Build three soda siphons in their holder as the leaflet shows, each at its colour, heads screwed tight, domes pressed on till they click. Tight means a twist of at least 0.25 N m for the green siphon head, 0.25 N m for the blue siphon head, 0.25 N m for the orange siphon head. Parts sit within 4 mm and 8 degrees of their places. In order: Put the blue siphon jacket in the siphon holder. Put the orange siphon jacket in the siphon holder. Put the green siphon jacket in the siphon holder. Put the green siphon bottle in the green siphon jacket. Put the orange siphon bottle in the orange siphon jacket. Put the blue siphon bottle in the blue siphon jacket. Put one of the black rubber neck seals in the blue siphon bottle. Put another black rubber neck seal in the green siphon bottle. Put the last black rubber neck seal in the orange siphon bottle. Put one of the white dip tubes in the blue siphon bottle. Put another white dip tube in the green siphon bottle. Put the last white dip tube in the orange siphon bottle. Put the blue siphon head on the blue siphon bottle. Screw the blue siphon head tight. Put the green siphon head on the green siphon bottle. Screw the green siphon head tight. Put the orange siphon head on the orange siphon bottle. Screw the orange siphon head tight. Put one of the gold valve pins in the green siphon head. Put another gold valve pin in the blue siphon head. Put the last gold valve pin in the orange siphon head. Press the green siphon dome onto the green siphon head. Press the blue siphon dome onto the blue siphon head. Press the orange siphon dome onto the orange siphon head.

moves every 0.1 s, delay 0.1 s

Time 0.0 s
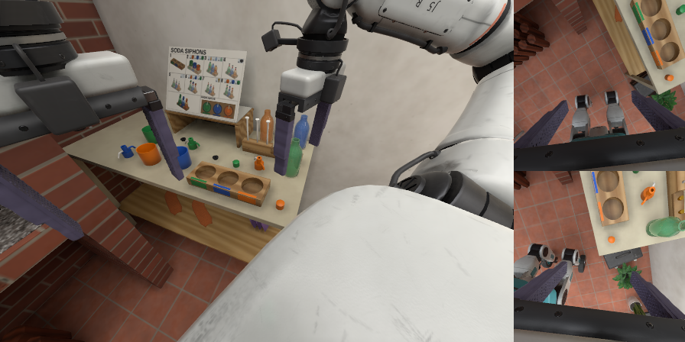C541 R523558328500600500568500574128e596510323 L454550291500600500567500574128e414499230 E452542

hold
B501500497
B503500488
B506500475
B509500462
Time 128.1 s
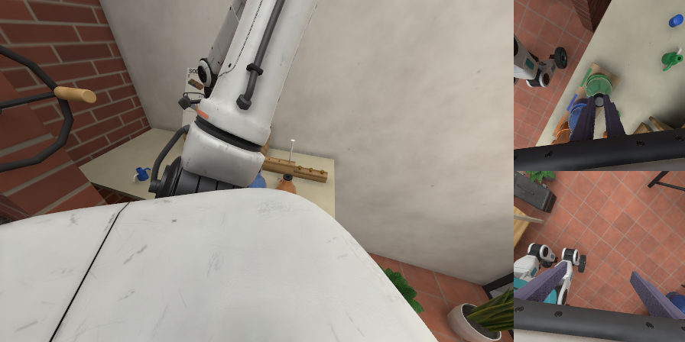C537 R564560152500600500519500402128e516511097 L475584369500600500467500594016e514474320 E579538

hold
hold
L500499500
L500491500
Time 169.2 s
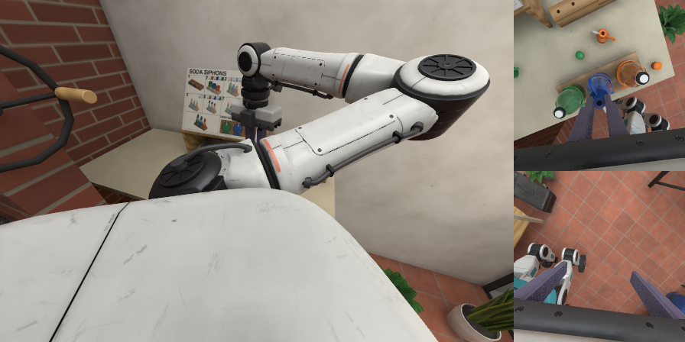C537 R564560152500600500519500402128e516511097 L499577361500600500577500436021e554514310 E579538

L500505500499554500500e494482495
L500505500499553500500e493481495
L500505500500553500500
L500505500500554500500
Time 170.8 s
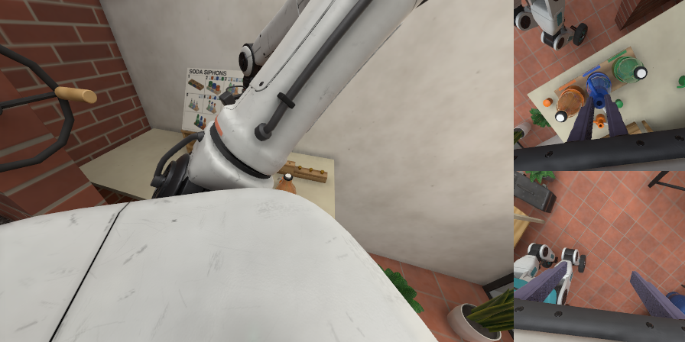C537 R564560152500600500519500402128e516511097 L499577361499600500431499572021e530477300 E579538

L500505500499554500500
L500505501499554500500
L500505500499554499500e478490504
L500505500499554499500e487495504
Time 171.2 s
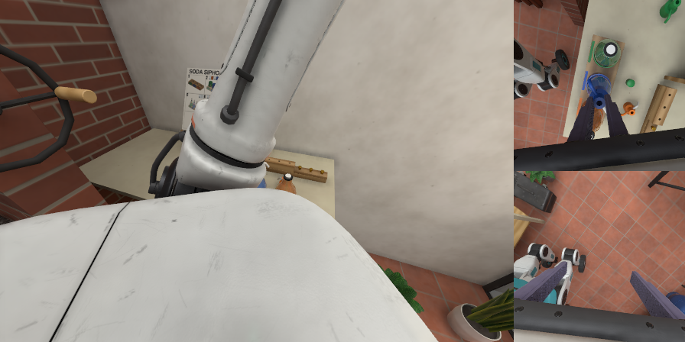C537 R564560152500600500519500402128e516511097 L499577361499600501515499599021e516469300 E579538

L500505500500553500500e480492504
L500504500500550500500e472489505
L500504500499546500500
L500503500499537500500
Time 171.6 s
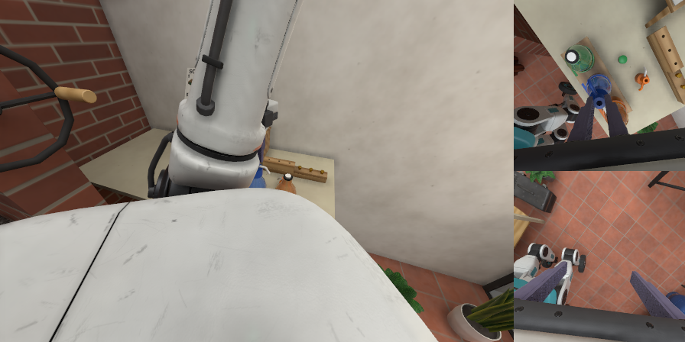C537 R564560152500600500519500402128e516511097 L499577361500600501575499567021e509466300 E579538

L500502500499527500500
L500502500500515500500
hold
hold
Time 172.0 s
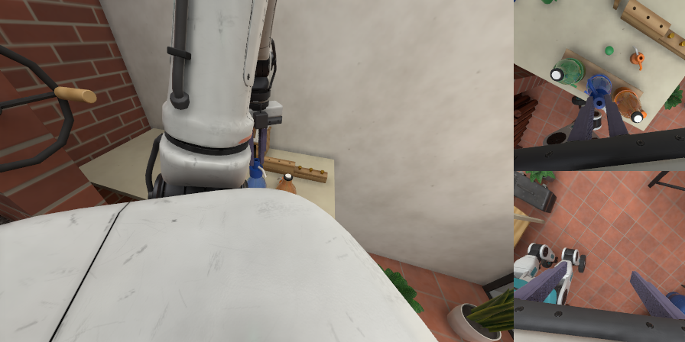C537 R564560152500600500519500402128e516511097 L499577361500600501595500531021e501463301 E579538

hold
L500500500
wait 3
L500500500500500500515
hold
hold
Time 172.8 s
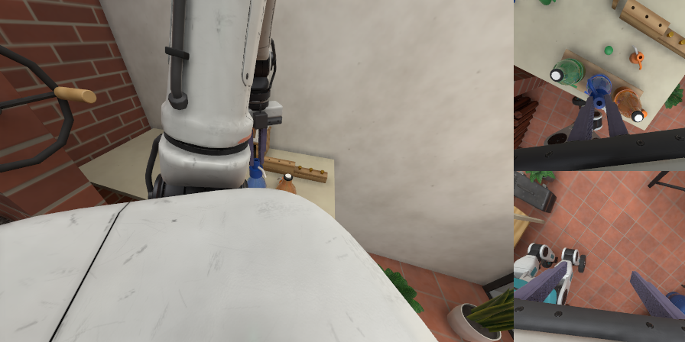C537 R564560152500600500519500402128e516511097 L499577361500600501595500530025e501463301 E579538

hold
hold
hold
L500500500500497500500
L500499500499488500500
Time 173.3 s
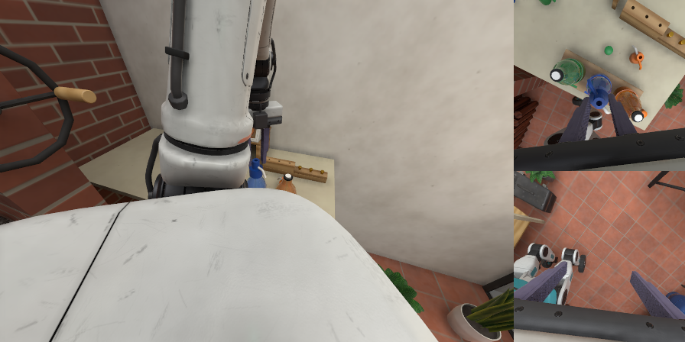C537 R564560152500600500519500402128e516511097 L499577361500600501595500531036e501463301 E579538

L500499500499477500500
L500499500500466500500
L500500500500457500500
L500500499500452500500
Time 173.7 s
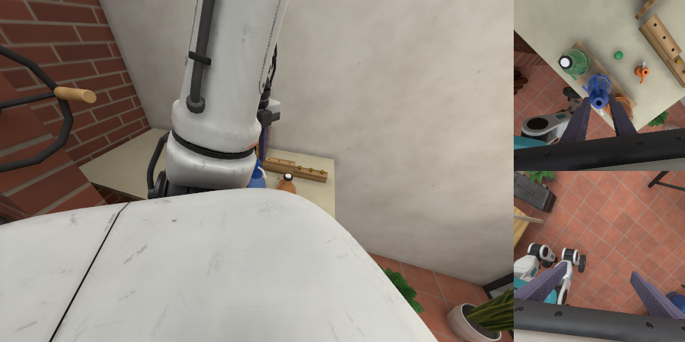C537 R564560152500600500519500402128e516511097 L499577361500600500574500567036e507465300 E579538

L500500500500450500500
L500500500500449500500
L500500500501449500500
L500501500500450500500
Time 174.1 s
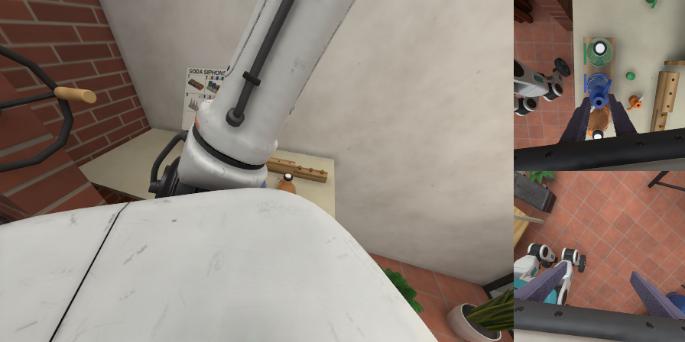C537 R564560152500600500519500402128e516511097 L499577361499600501496499600036e525473299 E579538

L500501500500449500500
L500500500500449500500
L500500499500449500500
L500500500500449500500
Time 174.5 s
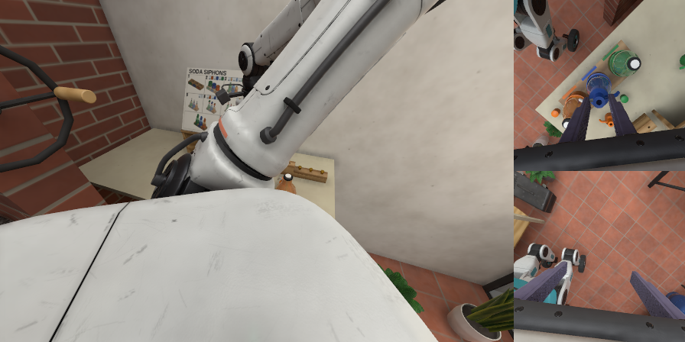C537 R564560152500600500519500402128e516511097 L499577361499600500434500575036e534480300 E579538

L500500500500449500500
L500500500500449500500
L500501500500449500500
L499501500500449500500
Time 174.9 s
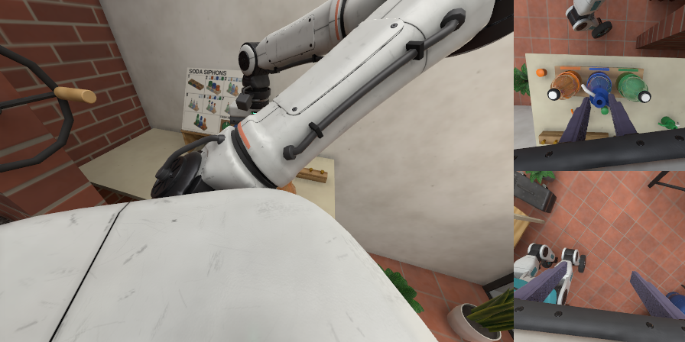C537 R564560152500600500519500402128e516511097 L499577361500600500400500506036e543490302 E579538

L499500500500449500500e512519505
L500500500500449500500
L500500500500449500500
L500500500500449500500
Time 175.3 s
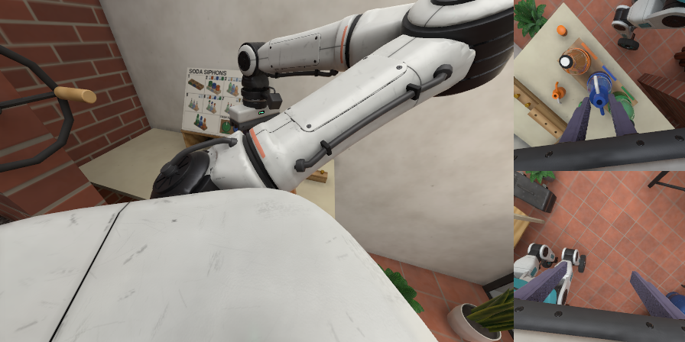C537 R564560152500600500519500402128e516511097 L499577361500600500432500426036e550502306 E579538

L500501500500449500500
L500501500500449500500e506517506
L500500500500449500500
L500500500500449500500
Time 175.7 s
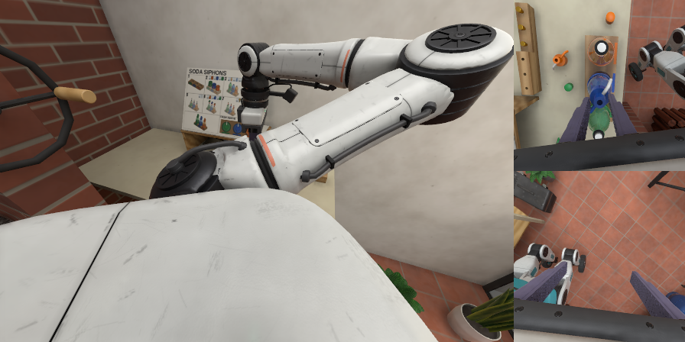C537 R564560152500600500519500402128e516511097 L499577361500600500494500400036e553509308 E579538

L500500500500449500500
L500500500500449500500
L500500500500449499500
L500501500500449499500e501514507
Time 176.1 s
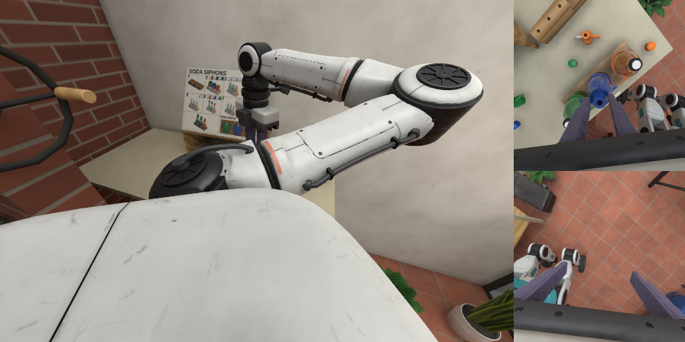C537 R564560152500600500519500402128e516511097 L499577361500600500574500432036e555520311 E579538

L500500500499450500500e500501501
L500500500499453500500e500498500
L500501500500458500500
L500505500500467500500
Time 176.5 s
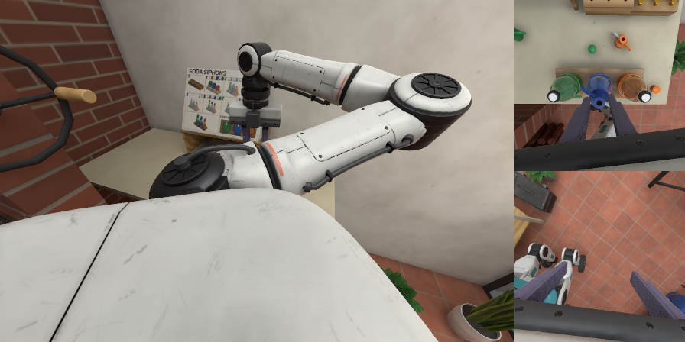C537 R564560152500600500519500402128e516511097 L499577361500600500600500497036e556522312 E579538

L500508500500479500500
L500509500500490500500
L500508500500497500475
hold
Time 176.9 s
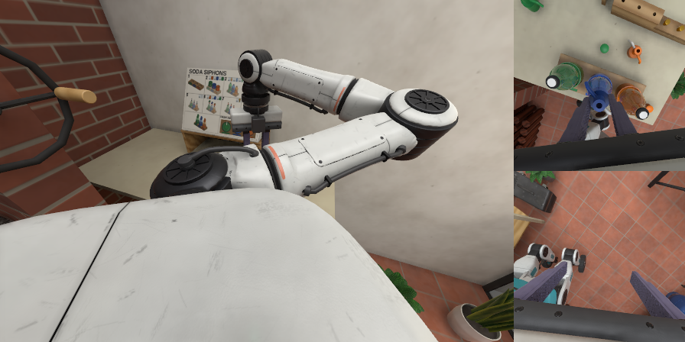C537 R564560152500600500519500402128e516511097 L499581361500600500598500518036e556526313 E579538

hold
hold
hold
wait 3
L500502500500510499500
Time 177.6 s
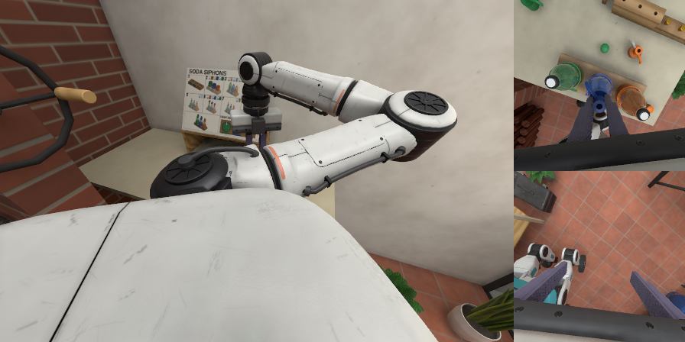C537 R564560152500600500519500402128e516511097 L499581361500600500598500517022e556526313 E579538

L500504500500520499500
L500505500500530500500
L500505500500538500500e499488495
L500505500500544500500
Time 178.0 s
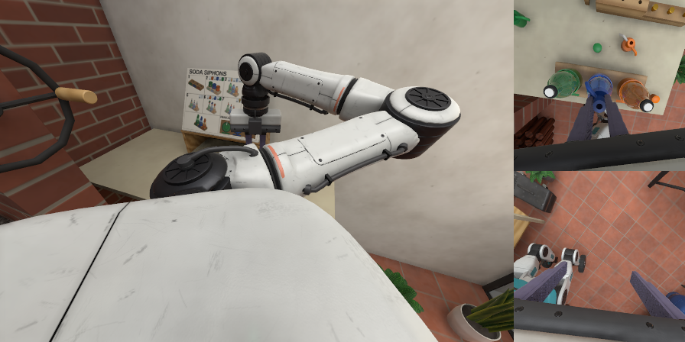C537 R564560152500600500519500402128e516512097 L499581361500600500598500482022e556522312 E579538

L500505500500547500500
L500505500500548500500
L500505500500549500500
L500505500500549500500
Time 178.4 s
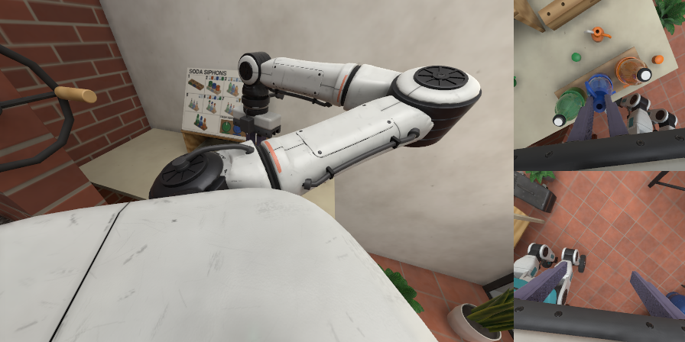C537 R564560152500600500519500402128e516511097 L499581361500600500570500429022e555518311 E579538

L500505500499549500500
L500505500499549500500e495482496
L500505500500549500500
L500505500500549500500
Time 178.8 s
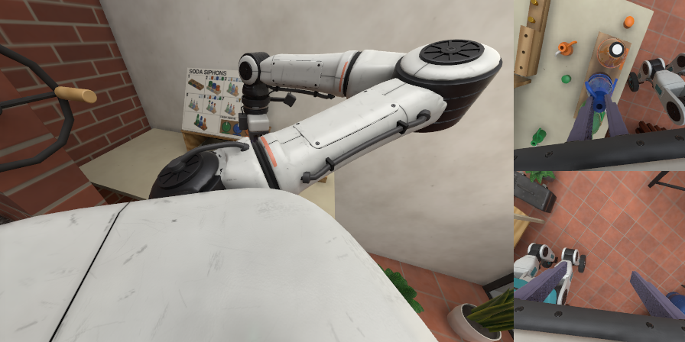C537 R564560152500600500519500402128e516511097 L500581361500600500494500400022e553509308 E579538

L500504500499549500500
L500504501499549500500
L500505500500548500500
L500505500500542500500e491483497
